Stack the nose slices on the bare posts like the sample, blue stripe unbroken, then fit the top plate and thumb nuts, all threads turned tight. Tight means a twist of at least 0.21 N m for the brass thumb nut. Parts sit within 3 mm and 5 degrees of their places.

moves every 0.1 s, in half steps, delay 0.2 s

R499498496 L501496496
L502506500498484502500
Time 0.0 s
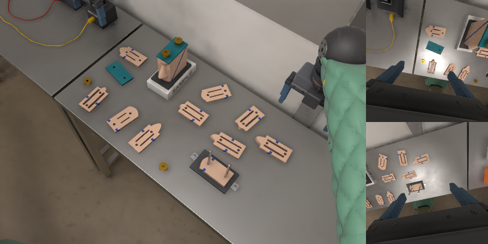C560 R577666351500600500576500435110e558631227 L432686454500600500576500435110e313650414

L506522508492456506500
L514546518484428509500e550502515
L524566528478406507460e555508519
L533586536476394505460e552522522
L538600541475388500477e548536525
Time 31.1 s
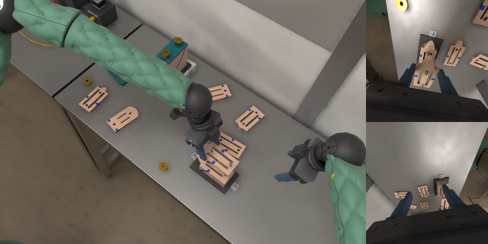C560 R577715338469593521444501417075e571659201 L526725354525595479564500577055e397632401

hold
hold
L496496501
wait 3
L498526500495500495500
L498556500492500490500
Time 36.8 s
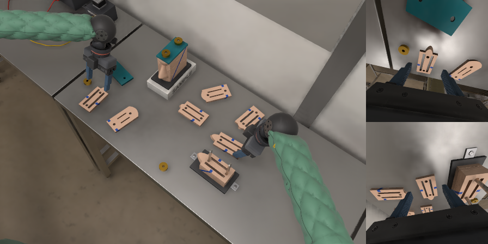C560 R554746367469593521444500417075e573665232 L430740426478593470580500440075e317674423

R498526498
R498512498
hold
hold
R498498498500500500460
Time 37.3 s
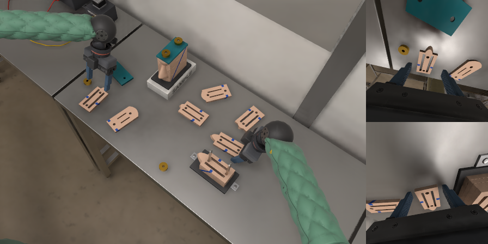C560 R554754367469593521444500417075e573667233 L430740426478593470580500440075e317674423

R498498498500500500460
R500498498500500500460
R500498498500500500460
R500494498500500500490
R499472496500500500490
R497442495500500498490
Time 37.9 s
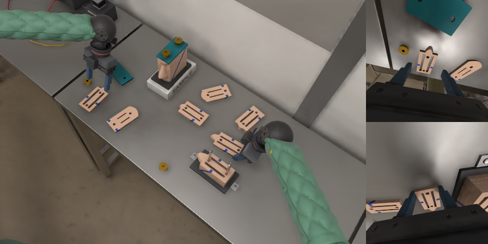C560 R554754367468593521444500417055e573667233 L430740426478593470580500440075e317674423

R494408488e491468494
R490388479500502500500e489460487
R484380470500504500500e487456475
R477382458498506498500e487456468
R470392444497506497500e486458456
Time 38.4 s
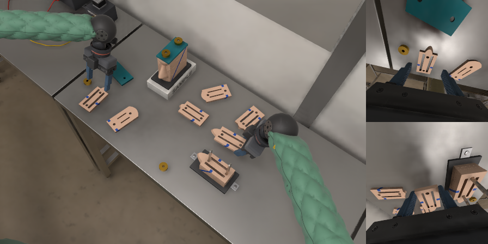C560 R553735364469593521443500418055e571658226 L430740426478593470580500440075e317674423

R466406433497508497500e487464450
R462430426497508497500e488472444
R459454421497508495500
R467490437497506497500
R480514463
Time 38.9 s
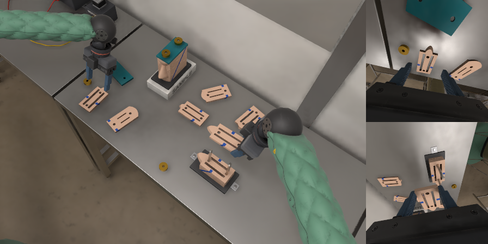C560 R545712349474594521438500422055e567648208 L430740426478593470580500440075e317674423

R492522482
R495516493
R498506498
hold
hold
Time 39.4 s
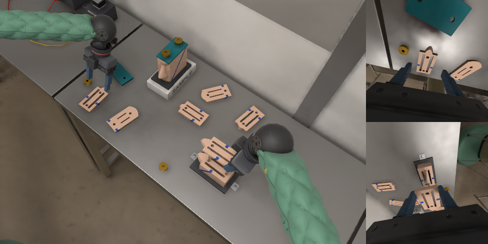C560 R541715342475595520436500423055e568650205 L430741427478593470580500440075e317674423

hold
R498510498
R500522500502500502500
R500526498e505510515
R500520498
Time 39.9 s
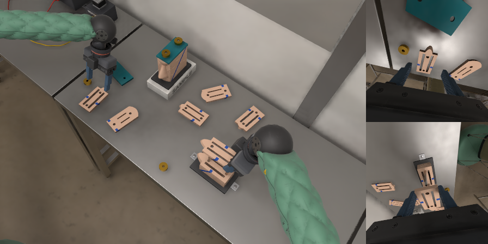C560 R541717342475595521436500423055e568651205 L430740426478593470580500440075e317674423

R497516497
R497518497
R498518498
R500516498
hold
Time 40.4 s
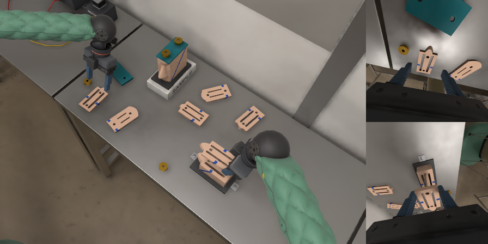C560 R541723342474594521436500423055e569653205 L430740426478593470580500440075e317674423

hold
hold
hold
hold
R500524498505502505500 L498518498502502500500
R500552498508502508500 L498540500e515514507
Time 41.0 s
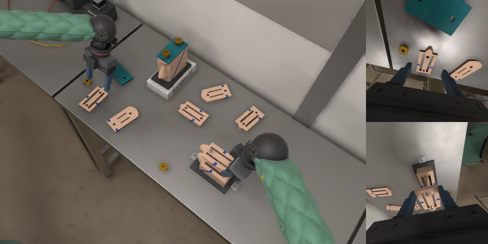C560 R541725342474594521436500423055e569653205 L430740426478593470580500440075e317674423

R501570496506500508500 L498554498e519518508
R498564498 L500550498e517518508
R497548497 L498542498e517518508
R497528497500500500520 L496526499e517510506
R498512498 L496510499e513506505
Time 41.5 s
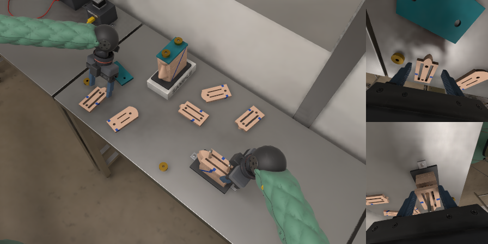C560 R541740342470592524436500423055e572661205 L430752426477593470580501440075e318678424

L498500498
hold
hold
hold
hold
hold
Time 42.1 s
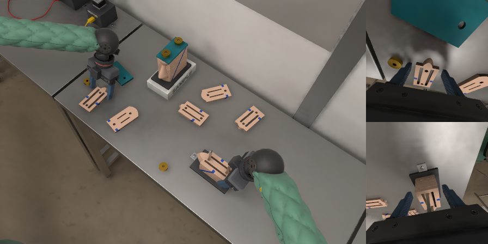C560 R541742342470592524436500423075e572661205 L429754426477593471580500440075e319678424

hold
hold
R496496499 L496496499
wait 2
R500498498
hold
L500496498500500500460
L500496498500500500460
L498498498500500500460
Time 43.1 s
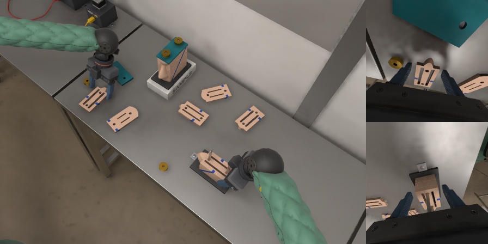C560 R541742342470592524436500423075e572661206 L429754427477593471580500440074e318678424

L498498498500500500460
L498498498500500500490
L498498498500500500490
R505482495 L506484491500500500490
R519458488 L521458482
R541430483e493488484 L543434463
R564410482e492484482 L571424442e572462506
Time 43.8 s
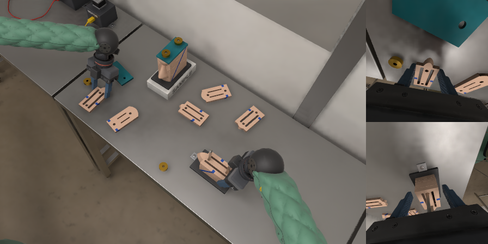C560 R542740342470592524436500423075e572661204 L430752426477593470580500440055e319677424

R583404486500498498500e494488490 L588428428500498500500e591458506
R597408489500496498500e498490500 L600434420500490500500e600458504
R598424492e500492510 L601442418500476500500e596464501
R595440495498498500500e502494519 L603446419500460498500e587466497
R579464495e502502525 L600450420501450496500e581466494
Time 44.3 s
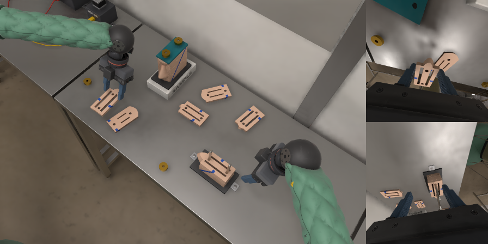C560 R561718338470592524437500422075e570658198 L451735410479593470583501444055e339666425

R556490498e505506524 L605450417501442496500e582464490
R529510498 L607454416502438498500e583460486
R510514500500498498500 L609456416502436498500e586458483
R500510500 L609458418502436498500e587456477
L607458418500436498500e589452471
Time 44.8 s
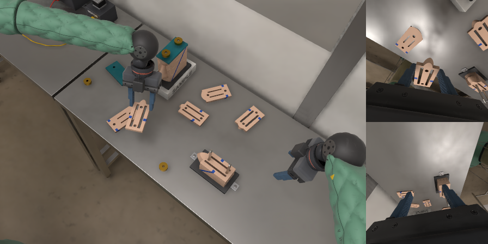C560 R577714338470593523438500422075e570658200 L478724389494594466599501487055e358654421

L607462420502434498500e590446463
L609464420502430498500e595438454
R496496499 L606470422502426498500e597432442
L603474425502424498500e598426430
L593484433502434498500e596436430
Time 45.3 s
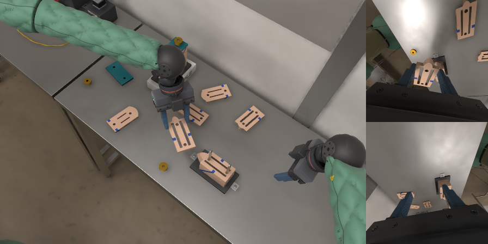C560 R577715338470593523439500421075e570659200 L507715368514595470589501545055e379637410

L576494446502458498500
L549506464500478498500
L520512486
L502512498
L496504501
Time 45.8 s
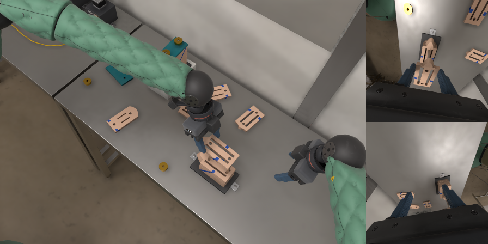C560 R577715337470593523439500421075e570658200 L527714353524595480564500577055e395626397

hold
hold
hold
L498508502
L495520503
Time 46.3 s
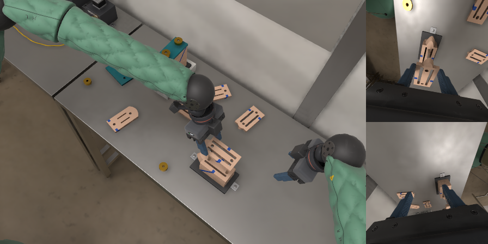C560 R577715337470593523438500421075e570658200 L527715353524595480564500577055e396627398

L496524501
L496520499
L497518497e520516503
L498518500e520516503
L498516500e518518504
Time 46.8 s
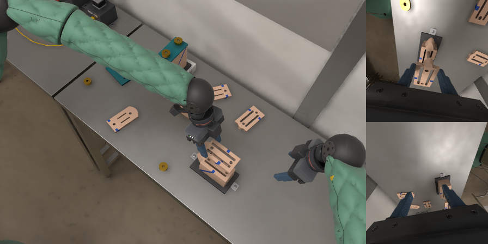C560 R577715338470593523439500421075e570658200 L527720354524595480564500577055e397629398

L498516500e517520506
hold
hold
L496496499
hold
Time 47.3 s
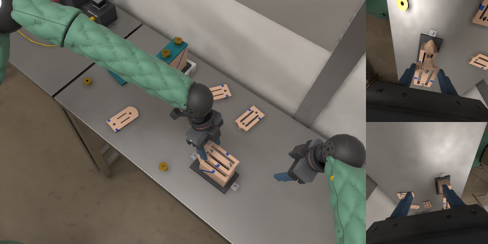C560 R577715338470593523439500421075e570658200 L527724354524595480564500577055e398630399

hold
hold
L496498501
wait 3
L496520499495500493500
L496542501492500490500
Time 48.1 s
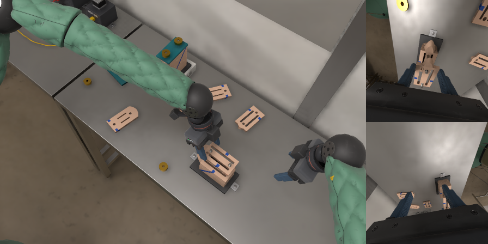C560 R577715338470593523439500421075e570658200 L527725354524595480564500577055e398630399

L495558503494500492500
L498552502e524538514
L496540499e526524504
L497524497500500500520e522520503
L496510499
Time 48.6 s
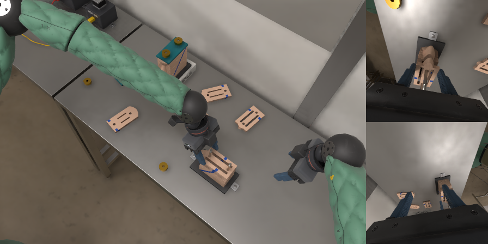C560 R577715338470593523439500421075e570658200 L527737354529593476564500577055e399637403

hold
hold
hold
hold
hold
R476502523 L483470511502508500500
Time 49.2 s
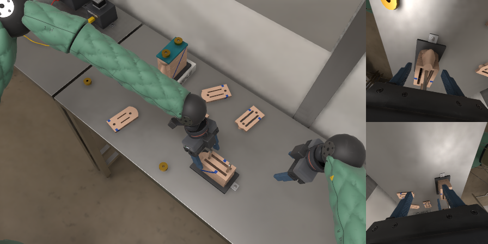C560 R577715338470593523439500421075e570658200 L526739354529593476564500577075e399637403

R452508550 L466442525503522503500
R429516576e501488584 L450430540507552506500e464534533
R418518588e499486596 L442438546512582509500e480548534
R413524595e496488606 L439444550517604508500e492546527
R412526597e495492612 L438446554519612506500e497534520
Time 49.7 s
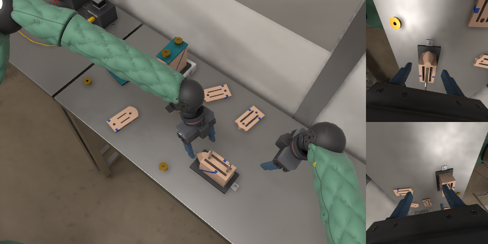C560 R565719351471593523439500421075e570655213 L518727361517595473586499551075e390641408

R412528597e490494617 L438450558520614503500e492526517
R410526596e487496620 L437454559520614501500e487518513
R408530598e482502623 L437460561522614495500e476520517
R407532600e477508626 L441464562521614490500e465522521
R412536597e476514624 L447474560517612488500e458528523
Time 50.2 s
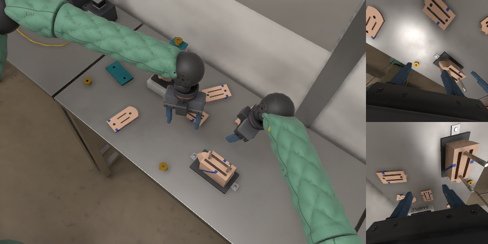C560 R543727377470593523439500421075e567651239 L503715376494599487590499455075e383645413

R420538590e474520615 L455482551513604489500e455534525
R437540568e479524594 L462496543509578490500e458536523
R454540547 L465510537506550493500e460534522
R476530523502502500500 L476516523503524497500
R490520508 L488514506
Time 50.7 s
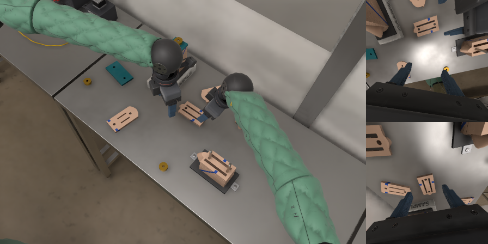C560 R525737397471593523439500421075e561653263 L492713389500600500532500405075e369651419

L498508498
R501500496
hold
hold
hold
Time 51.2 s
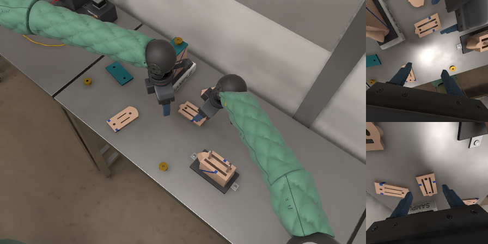C560 R523740398470593523438500422075e561654265 L490715390500600500528500404075e367652420

hold
hold
L501496496
hold
L501498496
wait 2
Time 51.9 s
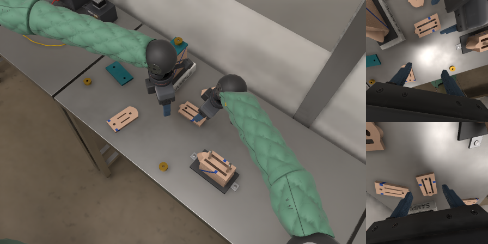C560 R524740398470593523438500422075e561654265 L490715390500600500529500404075e368652419

R498520498
R498542498
R498556498
R498550500
R498540498 L498496498
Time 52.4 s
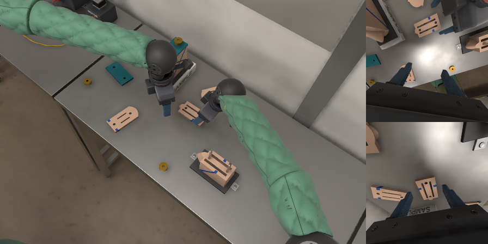C560 R524748398470593523438500422075e562658266 L491716390500600500529500404075e368652419

R498526498e499522520
R498510498
hold
R498496498
hold
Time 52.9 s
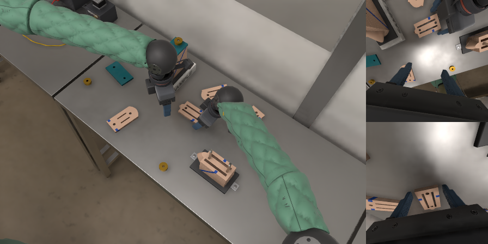C560 R523754398470593523438500422075e562660267 L490715390500600500529500404075e368652419

R498498498500500500460
R498496498500500500460
R498496498500500500460
R498496498500500500460
R498498500500500500490
R498496500500500500490
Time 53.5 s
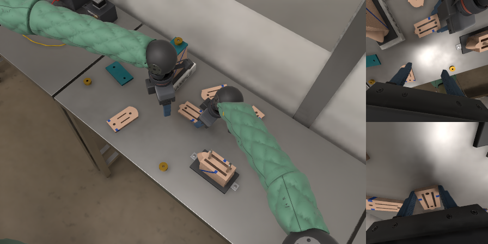C560 R523754398470593523438500422055e562660267 L491715390500600500529500404075e368652419

R500492498500500500490
R502468492
R504438484
R508410463500500498500
R516398440498500498500e504460446
R524396423e506458430
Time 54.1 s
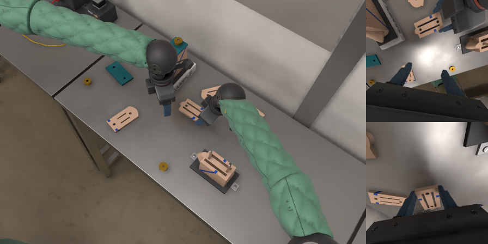C560 R524744395471593523438500422055e562656262 L491716390500600500529500404075e368652419

R527406410497502497500
R529420400
R530426394 L503500503
R534436389496500499500e513492400 L523506517
R534444387497502497500e509494399 L547514535
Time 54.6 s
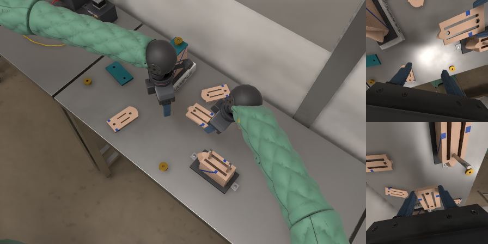C560 R531722372473594523437501422055e565646236 L491715390500600500529500404075e368653419

R534454387497502497500e507502399 L575524556
R530470394497502497500e507514407 L593532570
R525490416e508520430 L601538578
R515508442e507522459 L599540578
R505514470e507516487 L596540575
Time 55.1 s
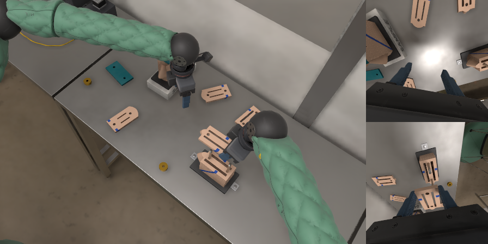C560 R540712346475595521436501423055e566646208 L510722405499600500529500404075e385658418

R498512489 L596544575
R497506497 L587544569e604554475
L576550561e597554471
L552542541
R496494499 L532538524
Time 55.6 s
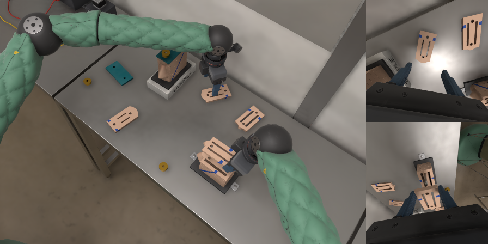C560 R541716342475595521436500423055e567648205 L534735423499600500529500404075e408669413

L512524511
L503518505
hold
hold
L497496497
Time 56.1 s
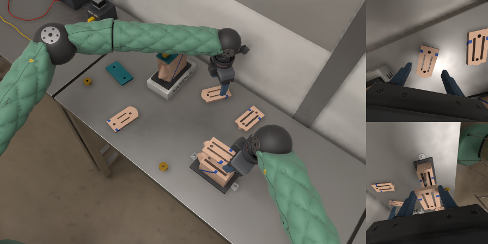C560 R541715342475595521436500423055e567648205 L539742427500600500529500404075e413674412

hold
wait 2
R496496501 L496496501
R495496503
L496496501
hold
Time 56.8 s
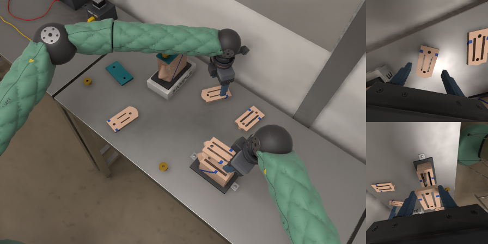C560 R541715342475595521436500423055e567647205 L539741427500600500529501404075e412674412

hold
hold
R498508498502500502500
R498520498
R498524498
R496520499
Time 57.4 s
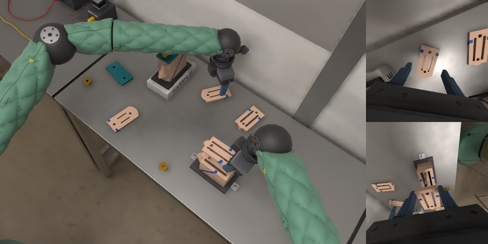C560 R541717342474594521436500423055e567649205 L539741427500600500529500404075e412674412

R496518499
R496518499e504508517
R498518500e504508517
R498516502e506510518
Re507510516
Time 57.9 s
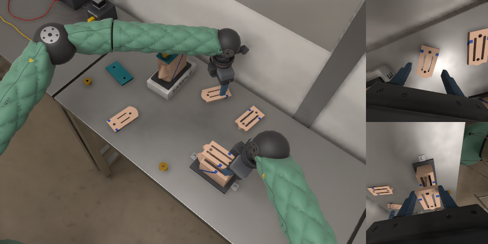C560 R541723342474594521436500423055e568651205 L539741427500600500529500404075e412674412

R496500499 L496498499
R496496499
hold
R496500499502500500500
R496516499505500505500
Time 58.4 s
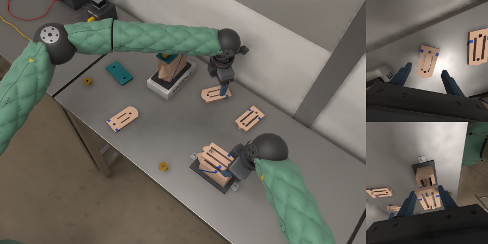C560 R541725342474594521436500423055e568651206 L539741427500600500529500404075e412674412

R498534500508500510500
R498544502506500508500e514534509
R498542500503500503500e509520516
R494532501e507516522
R496518499500500500520
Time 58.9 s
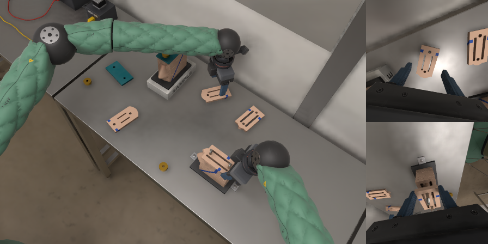C560 R541733342470592525436500423055e570657205 L539742427500600501529501404075e412674412

R496508499
hold
hold
hold
hold
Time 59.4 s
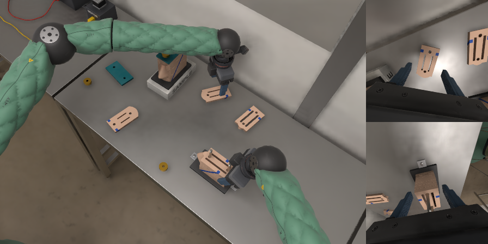C560 R541737342470592525436500423075e571658205 L539741427500600500529500404075e412674412

hold
R507466495
R521436497498494498500
R539416517496470491500e495476542
R553418547491442486500e494470597
R555444582490420479500e492476650
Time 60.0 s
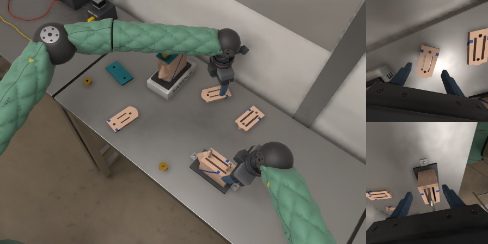C560 R546727342470593522443501418075e570655206 L538741426500600501529501404075e412674412

R552478606491408475500e488490678
R546508621496406472500e482504685
R541524624500412473500e479518674
R538538621504416474500e476532659
R532544618507420477500e475544644
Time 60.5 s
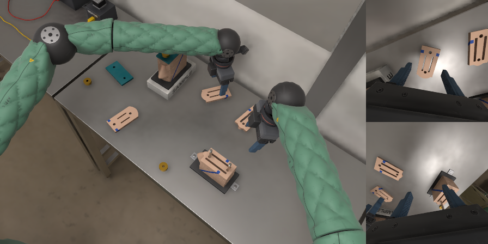C560 R559722369483599498515500401075e566652243 L539742427500600500528500404075e412674412

R528554613511428480500e475550628
R524558602510442484500
R517556578507464489500
R509550551
R502536525
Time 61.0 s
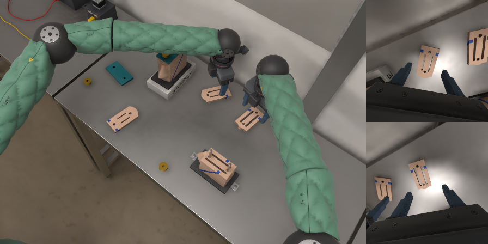C560 R567736396499600499566500425075e561661270 L539742427500600500529500404075e412673412

R498520508
R498506500502500498500
hold
hold
hold
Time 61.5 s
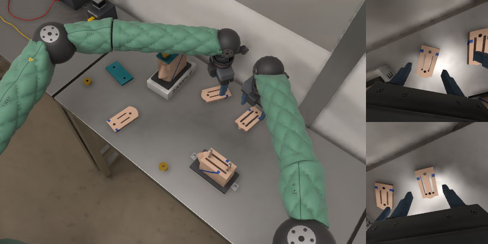C560 R567741399500600500567500426075e560664273 L538741427500600501529501404075e412673412

hold
R498498500
R498498498
hold
hold
hold
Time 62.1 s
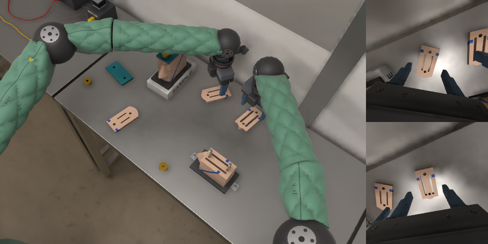C560 R567742399500600500567500425075e560664273 L538741427500600500529500404075e412673412

R497518497
R497538495
R497554495
R498550500500500498500e496532526
R496540499e496530528
